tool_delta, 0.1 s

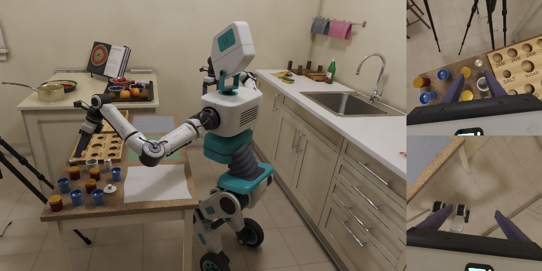R 80 604 1772, 0 100 0, 63 0 77, 128. L -511 621 1080, -44 90 0, 1 0 100, 61. Base. Camera 744, 2 44 90, 100 -4 0

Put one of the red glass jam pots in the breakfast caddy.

R500500500 L514478515500501500497
